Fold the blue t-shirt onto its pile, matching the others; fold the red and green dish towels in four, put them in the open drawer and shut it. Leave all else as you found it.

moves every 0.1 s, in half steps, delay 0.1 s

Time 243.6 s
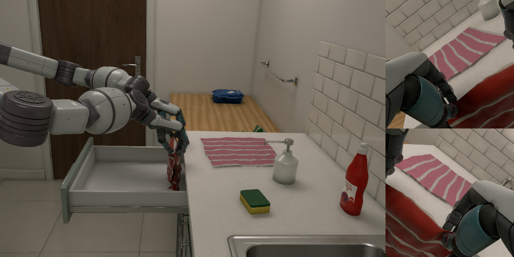C520 R489640574520598505595479523002t522549651i530570654m506571653e402576461 L485642620521598500402521498000t522449652i530430654m506430654e352594684

R496506499 L496506499
L500502500
hold
hold
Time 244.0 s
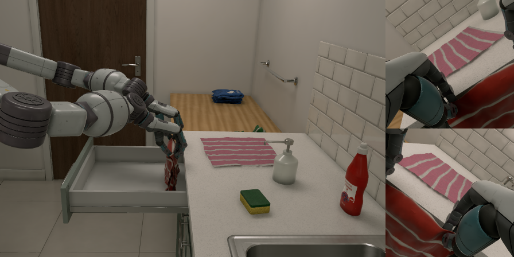C520 R487642573521598505595478523002t522549651i530570654m506571653e402577460 L484644620522598500402522498000t522449652i530430654m506430654e351595685

hold
R500500500
hold
hold
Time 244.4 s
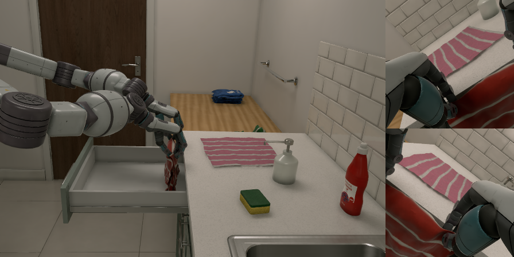C520 R487642574521598505595479523002t522549651i530570654m506571653e402577460 L484644620522598500402522498000t522449652i530430654m506430654e351595685

hold
hold
hold
hold
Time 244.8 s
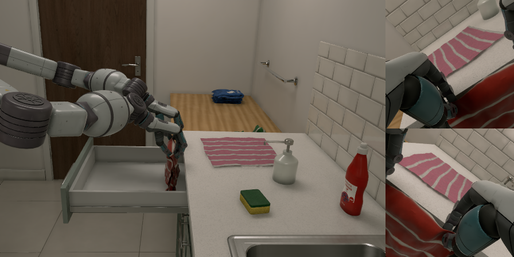C520 R487642573521598505595479523002t522549651i530570654m506571653e402577460 L484644620522598500402522498000t522449652i530430654m506430654e351595685

hold
hold
hold
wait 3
R490510501 L490508499
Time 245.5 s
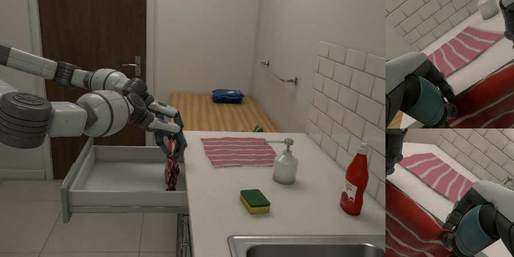C520 R487642573521598505595479523002t522549651i530570654m506571653e402577460 L484644620522598500402522498000t522449652i530430654m506430654e351595685

R480518499 L480518499
R474522498500500498500 L476524499
R476520499 L476520499500500498500
R474522498500500498500 L474522498
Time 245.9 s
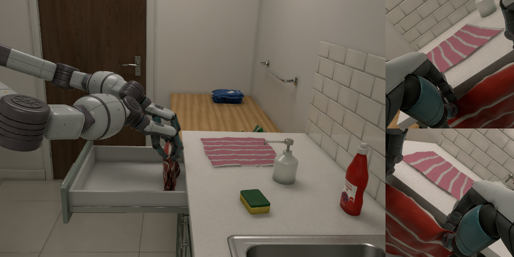C520 R483646573522597505595478523002t522549651i530570654m506571653e401578459 L480648619522598500403522498000t522449652i530430654m506430654e348598686

R472526498 L472526498500500498500
R470528498500500498500 L470528498
R470526496 L470526498500500498500
R468526498500500498500 L470526498500500498500e480516511
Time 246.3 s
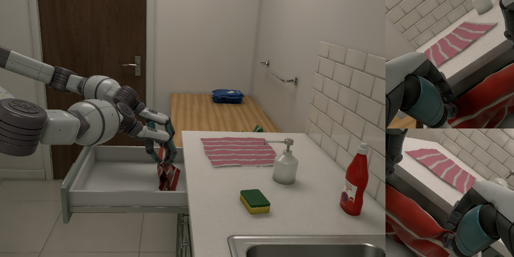C520 R477651573523597505595476523002t522549651i530570654m506571653e399581458 L474653619524597500403524498000t522449652i530430654m506430654e344602688

R470526498 L470526496500500498500e480516511
R470528498500500498500 L472524498500500498500e480516511
R472526498 L472528498500500498500
R472524496500500498500 L472526498
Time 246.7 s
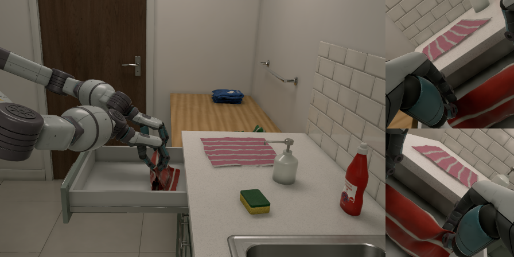C520 R471657572525597506594475523002t522549651i530570654m506571653e397583456 L468658618525597501403525498000t522449652i530430654m506430654e339606691

R470526496501500496500 L470524498500500498500
R470526498e493506495 L470526500500500498500
R470526498500500498500e495506495 L470526498500500498500
R472522500e493508495 L472524498500500498500
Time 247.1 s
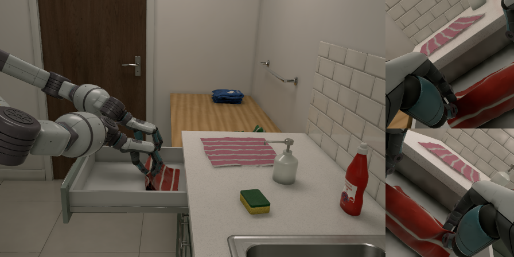C520 R465662572527596506594473522002t522549651i530570654m506571653e395586455 L461664618527596501404527498000t522449652i530430654m506430654e334611693

R468528498500500498500e491512495 L470530498500500498500
R470524498 L472524498
R470528498500500498500 L470528498500500498500
R470528498 L470526498
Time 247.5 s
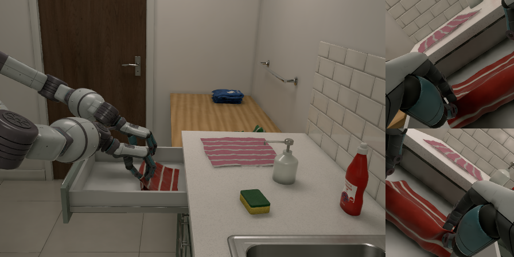C520 R459667571528596507593471522002t522549651i530570654m506571653e393588454 L455669617528596501404528498000t522449652i530430654m506430654e329615694

R470526498500500498500 L470528498500500498500
R470526498500500498500 L472528498498500498500e477518507
R472526498500498498500 L474526498498500498500e479514507
R484516498 L482516499500500498500
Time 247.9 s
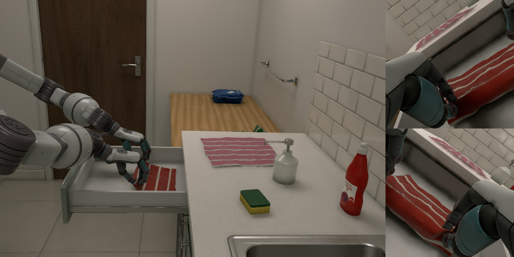C520 R452673571529595507593470522002t522549651i530570654m506571653e391591453 L449675617530595501405530498000t522449652i530430654m506430654e324619695

R494506499
hold
hold
hold
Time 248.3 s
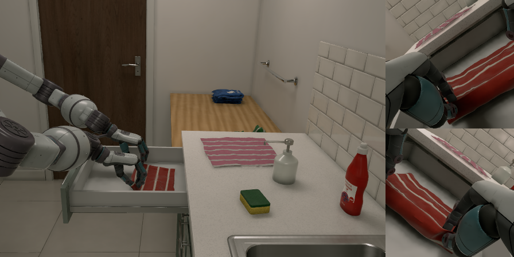C520 R451674571530595507592469523002t522549651i530570654m506571653e390592453 L447676617531595501405531498000t522449652i530430654m506430654e322621695

hold
hold
R492502499500500498500 L492502499500500498500
R484504498501500496500 L484504498501500496500
R478506497501500494500 L480506499501500496500
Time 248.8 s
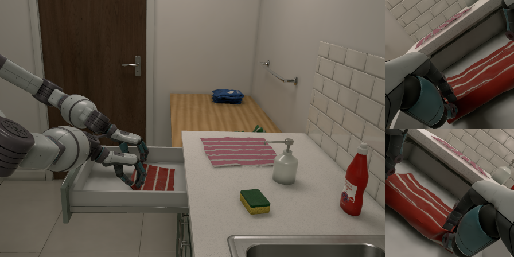C520 R450675571530595507592469523002t522549651i530570654m506571653e390592453 L446676617532595501405532498000t522449652i530430654m506430654e321621696

R480504499 L480506499499500496500
R480506499501500496500 L480506499499500494500
R482506499503500494500 L480506497
R480508499 L482506497501500496500
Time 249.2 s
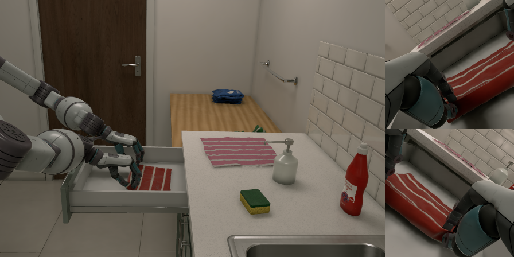C520 R446675570534594508591465522002t522549651i530570654m506571653e389594452 L442677616535594500406535498000t522449652i530430654m506430654e316624696

R480506497501500496500e498502500 L484504500501500496500e485506504
L488506500e491504505
R498500500 L496502499500500498500e498500502
hold
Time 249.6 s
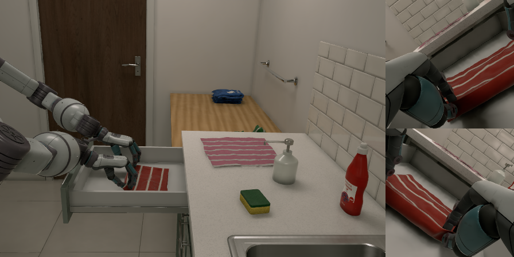C520 R443676570536593509590462522002t522549651i530570654m506571653e388595451 L439678616537593501407537498000t522449652i530430654m506430654e313626697

hold
hold
hold
hold
R500502500
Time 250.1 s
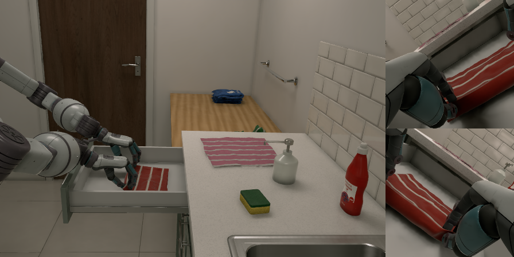C520 R443677570536593509590463522002t522549651i530570654m506571653e388595451 L439678616538593501407538498000t522449652i530430654m506430654e313626697

hold
hold
hold
R498498500 L496500501
R496500499t500502500i500499499m500501500 Lt500498499i500502499m500499499
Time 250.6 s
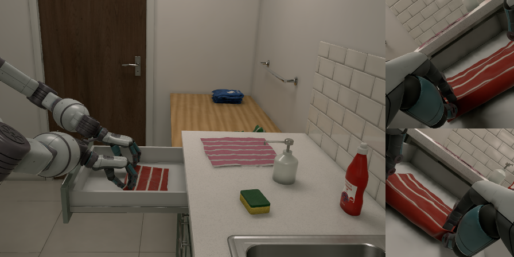C520 R443677570536593509590463522002t522549651i530570654m506571653e388595451 L440678616538593501407538498000t522449652i530430654m506430654e313626697

R494500499t499495501i500504500m500504500 L494502501t499507501i500497500m500495500
R494500499t499490502i500508501m500506501 L494500499t499512502i500493501m500492501
R494500499t499489502i500508501m500506501 L494500499t499513502i500492501
R496500501t500495501i500503501m500502501 L496498499t500505501i500497501m500499501
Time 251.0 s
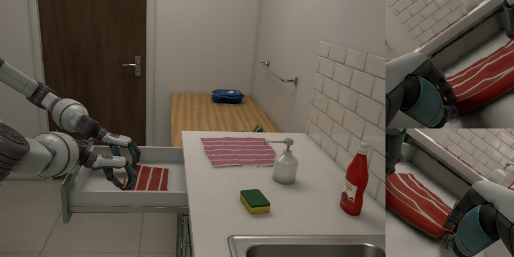C520 R442677570536593509590463522009t522545652i530573654m506575654e388595451 L438679616538593501407538498008t522455652i530427654m506426654e312626698

R496500501t500495500i500503500m500503500 L494500499t500504500i500497500m500498500
R494500501t500494500i500506500m500506500 L494500499t500505500i500495500m500495500
R494500499t500490500i500509500m500509500 L494500499t500509500i500491500m500491500
R494500499t500491500i500509500m500508500 L496500499t500509500i500491500m500490500
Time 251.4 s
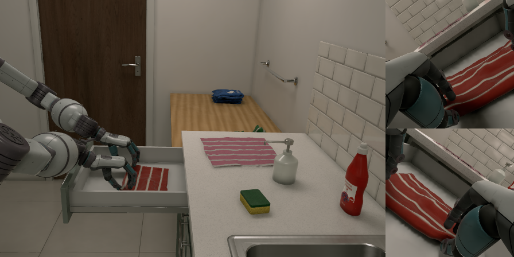C520 R441677570536593509590463522023t521536653i530580654m506580654e387595451 L437678616538593501407538498022t521463653i530421654m506421654e312626698

R494500499m500505500 L496500501
R494498499 L496500501m500497500
R496492501 L496494501
R498488502 L496488499t500501500
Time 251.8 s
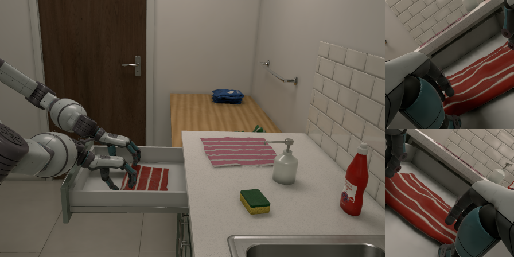C520 R440677570536593509590463522040t521528653i530588654m506588654e387595451 L436678616538593501407538498039t521471653i530412654m506412655e311626698

R498486500 L498484500
R498484500 L498484500
R498484500 L498484500
R498482500 L498482500
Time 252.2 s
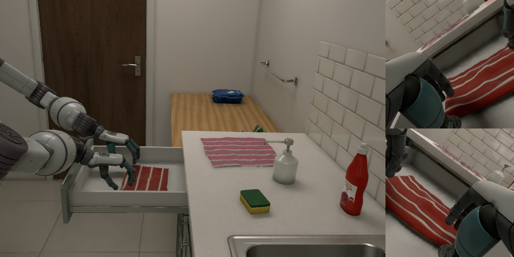C520 R439674570536593509590463522040t521528653i530588654m506588654e387594450 L436675616538593501407538498040t521472653i530412654m506412655e311626699

R500468500 L498470500e509484511
R500452500 L496454499e512478514
R498446500 L496446499e512476514
R496446499 L496444499e510478512
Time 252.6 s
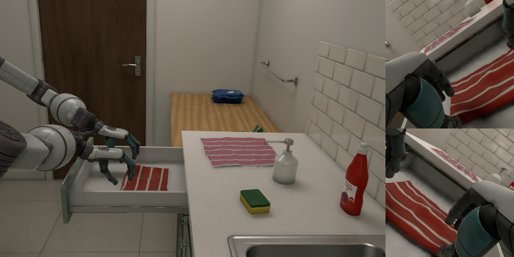C520 R439667570536593509590463522040t521528653i530588654m506588654e387591449 L435669616538593501407538498040t521472653i530412654m506412655e312623701

R498446500 L498446500e511478510
R500450500 L498448500e513478510
R500468502 L500468500
hold
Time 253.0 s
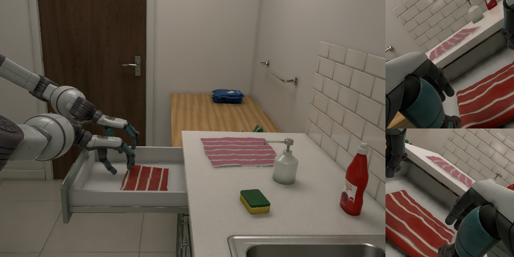C520 R438656570536593509590463522040t521528653i530588654m506588654e387587446 L435657616538593501407538498040t521472653i530412654m506412655e314618704

R500500500
hold
R500496500t500502500i500499500m500498500 L502494502t500498500i500501500m500502500
R506470501499496506500t500505500i500496500m500495500 L509470509501502506500t500495500i500504500m500505500
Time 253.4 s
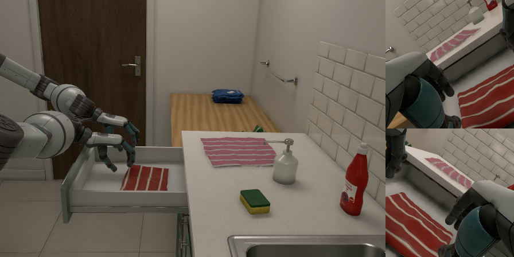C520 R438654570536593509590463522040t521528653i530588654m506588654e387586446 L435656616538593501407538498040t521472653i530412654m506412655e315617704

R512442500496492512500e504456486 L520444519500502512500
R516428500496490514500t501500500i500499500m500501500e504444482 L525428524500504514500t500499500i500501500m500501500
R516434502496490514500t500503500i500498500m500499500e504452486 L527432526500504516500t500495499i500503499m500501499
R522450503496490514500t500501500i500499500 L536440531500500514500t500501500i500499500m500501500
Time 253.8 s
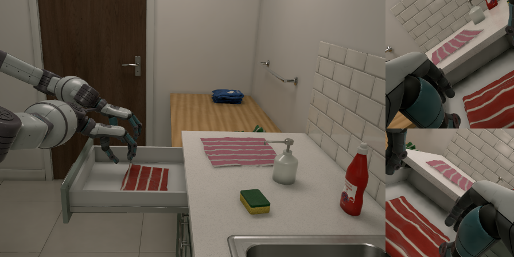C520 R440644570530595508591469527032t521532653i530585654m506584654e388579444 L438646619531595500405531499032t521468653i530415654m506416655e320609706

R527466506496488514500i500499500m500499500 L547448537498498514500t500496500i500502500m500502500
R531480506496486514500t500506499i500496500m500498500 L553460540498498514500t501494499i500504500m500503500e538452503
R531480506496486512500t499500500i500499500m500499500 L557456540500498512500t501489498i500507499m500504499e538448501
R529480506496488512500t500499500m500499500 L555456540500498512500t500503500i500499500m500499500e537452495
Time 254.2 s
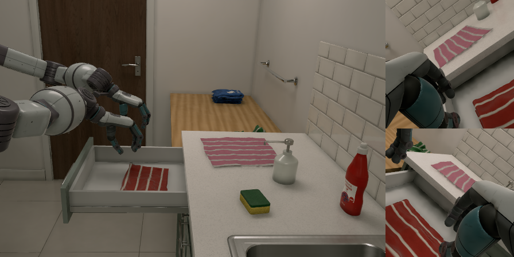C520 R444637571520598507591479536030t521534653i530584654m506583654e389573444 L446635627521598500402521499027t522464653i530417654m506418654e327598708

R531476506496488512500m500501500 L553454540500498512500e536452491
R529480506496488512500 L553458540500498512500i500496501e536456489
R527480506496488512500 L549460537500498512500e534460487
R518488504 L531476525e521476491
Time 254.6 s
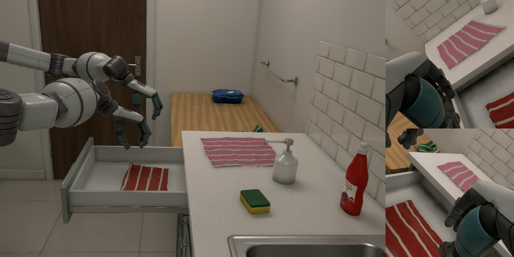C520 R450632572511599505588488545030t521533653i530583654m506583654e392570445 L458626635512599500401512497029t522466653i530417654m506417654e335587706

R508494501 L511490508e506490497
L500500500
hold
hold
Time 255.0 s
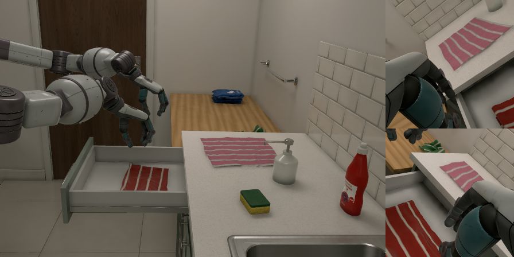C520 R453631573507600504587491548030t521533653i530583654m506584654e393569446 L462623638508600500400508497030t521467653i530416655m506417654e338584705

hold
L502502500
L502502500
L500502500
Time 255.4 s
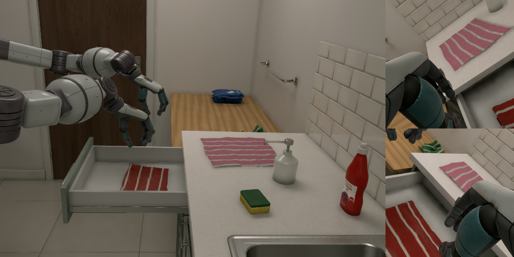C520 R453631572508600504587491548030t521533653i530583654m506584654e393569446 L462623638509600500400509497030t521467653i530416655m506417654e338584705

hold
hold
hold
B500501500
B502503500
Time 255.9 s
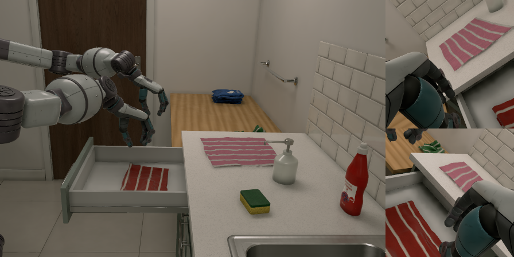C520 R452631572508600504587491548030t521533653i530583654m506584654e393569446 L462623638509600501400509497030t521467653i530416655m506417654e338584705

B503505500
B505508500
B506511499
B508514499
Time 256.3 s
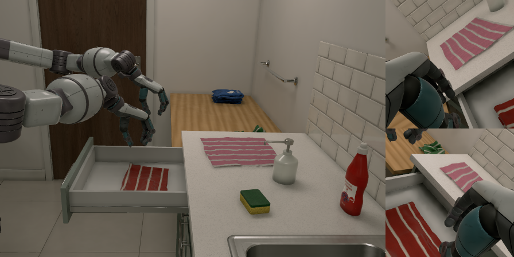C520 R453631574508600505587491548030t521533653i530583654m506584654e393569448 L462623641509600501400509497030t521467653i530416655m506417654e338584707

B509516499
B511518499
B512521499
B514524499
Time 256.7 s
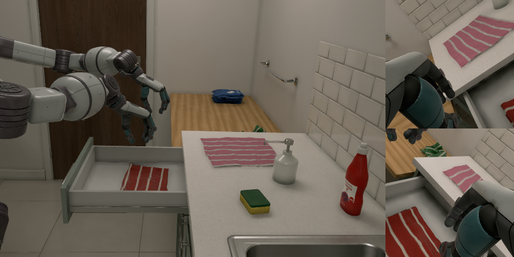C520 R453631582508600505587491548030t521533653i530583654m506584654e393569456 L463623648509600501400509497030t521467653i530416655m506417654e339584715

B515526498
B516528498
R500500502 B517530498
B519531498
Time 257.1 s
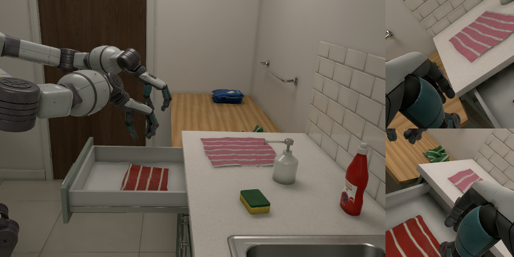C520 R455631593508600504588491547030t521533653i530583654m506584654e394569468 L464623659509600500400509498030t521467653i530416655m506417654e341584727

B520533498
B520535498
B521536498
B522537498
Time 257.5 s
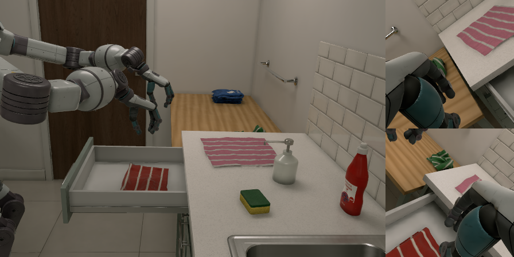C520 R456631609508600504588491547030t521533653i530583654m506584654e395569483 L466623674509600500400509498030t521467653i530416655m506417654e343584743

B522539498
B523540498
B523540498
B524540498
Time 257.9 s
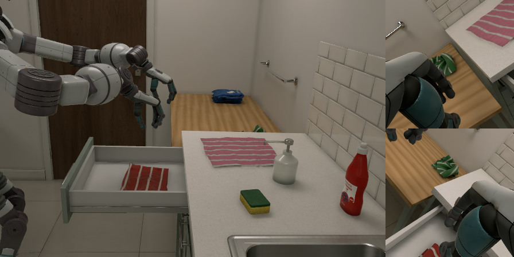C520 R458631626508600504588491546030t521533653i530583654m506584654e396569501 L469623692509600500400509499030t521467653i530416655m506417654e346584761

B524540497
B524541497
B523541498
B523540498
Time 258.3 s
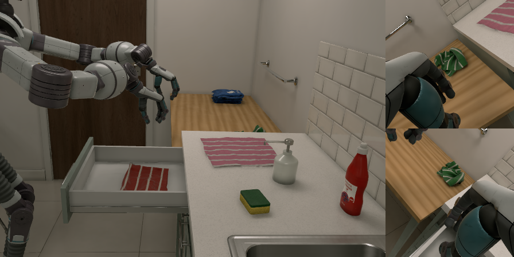C520 R460631645508600504589491545030t521533653i530583654m506584654e397569520 L472623711509600500400509500030t521467653i530416655m506417654e349584781

B523540498
B523539497
B523538498
B522537498
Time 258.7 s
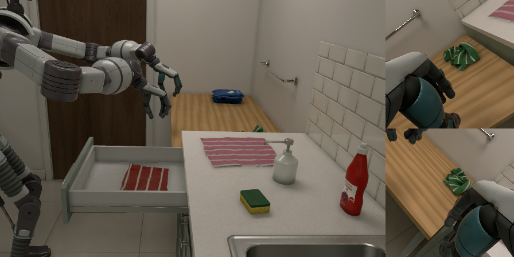C520 R462631664508600504589491545030t521533653i530583654m506584654e399569539 L474623729509600500400509500030t521467653i530416655m506417654e353584800

B521536498
B520535498
B519533498
B518531498
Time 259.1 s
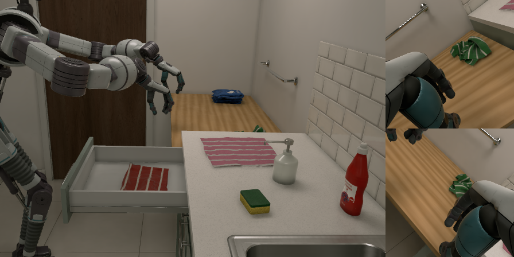C520 R465631680508600504589491544030t521533653i530583654m506584654e400569556 L477623746509600500400509501030t521467653i530416655m506417654e356584817

B517529498
B516528498
B515526499
B513523499
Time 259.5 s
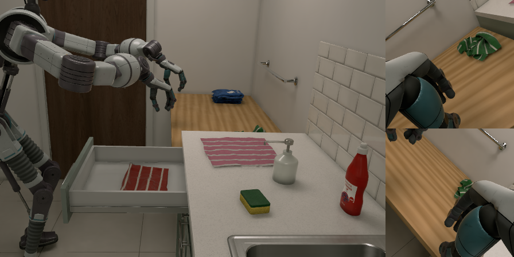C520 R467631694508600504589491544030t521533653i530583654m506584654e401569570 L479623759509600500400509501030t521467653i530416655m506417654e358584831

B512520499
B511518499
B509516499
B507513499
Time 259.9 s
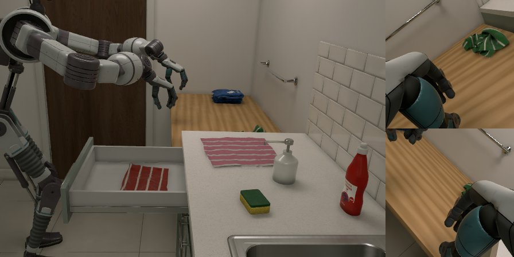C520 R468631704508600504590491544030t521533653i530583654m506584654e402569580 L481623769509600500400509502030t521467653i530416655m506417654e360584842

B506510499
B505508500
B503505500
hold
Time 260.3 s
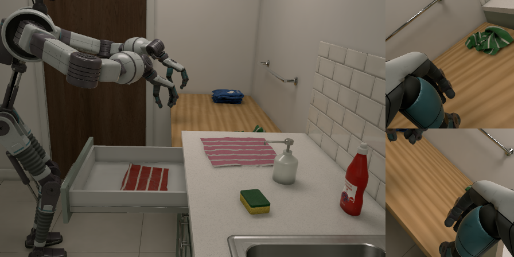C520 R469631709508600504590491543030t521533653i530583654m506584654e403569585 L481623774509600500400509502030t521467653i530416655m506417654e361584847

B505500499
B514500497
B526500494
B538500491
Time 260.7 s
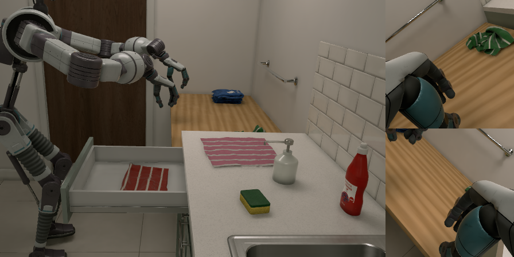C520 R470630709508600504590491543030t521533653i530583654m506584654e405569586 L483622774509600500400509502030t521467653i530417655m506417654e364584848

B548499489
B555499488
B561499487
B565499486
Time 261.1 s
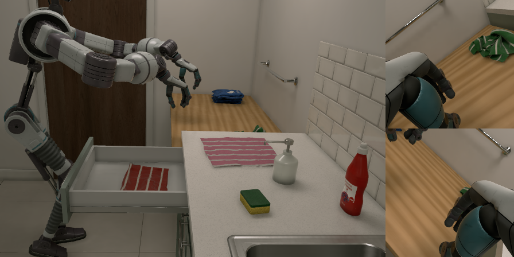C520 R488631711508600504591491540030t521533653i530583654m506584654e418569590 L503623776509600500401509505030t521467653i530417655m506417654e386584852

B567499485
B567499485
B566499485
B562499486
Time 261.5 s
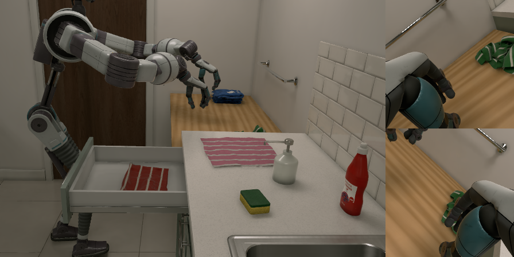C520 R515631712508600503593491536030t521533653i530583654m506584654e439569594 L532623776509600499401509510030t521467653i530417655m506417654e418584858

B556499487
B549499489
B540499491
B530499493
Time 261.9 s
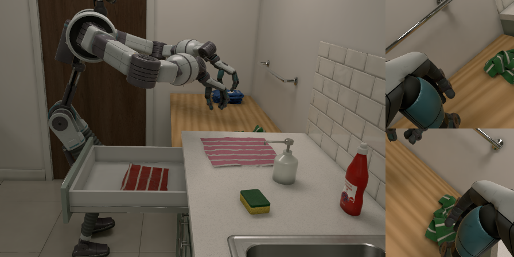C520 R538631712508600503594491533030t521533653i530583654m506584654e457569597 L558624776508600499401508513030t521467653i530417655m506417654e446584862

B519500496
hold
hold
hold
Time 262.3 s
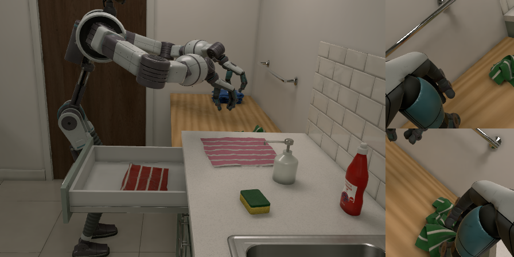C520 R547632712508600503595492531030t521533653i530583654m506584654e464569598 L568624775508600499401508515030t521467653i530417655m506417654e457584863

hold
hold
hold
hold
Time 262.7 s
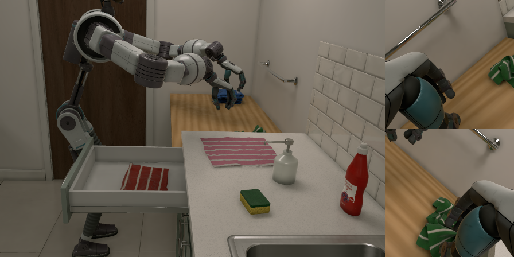C520 R545631712508600503594491531030t521533653i530583654m506584654e464569598 L566623775509600499401509515030t521467653i530417655m506417654e456584863

hold
hold
hold
hold
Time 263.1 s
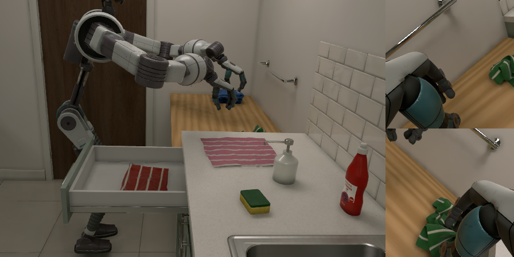C520 R545631712508600503594491531030t521533653i530583654m506584654e464569598 L566623775509600499401509515030t521467653i530417655m506417654e457584863

R516528509504500492500
R531552521505498482500
R535566525507498478500
R535566527507498476500
